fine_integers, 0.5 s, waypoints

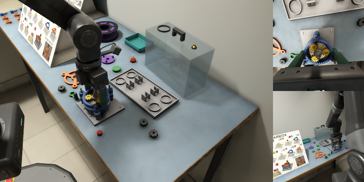R 436 0 62, 0 0 -100, 36 -93 0, 87. Base. Camera 407 -542 567, 22 70 -68, 95 -31 -1
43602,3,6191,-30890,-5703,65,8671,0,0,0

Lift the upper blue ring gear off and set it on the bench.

43655,45,9007,-30890,-5703,75,7686,-13,-3,-1
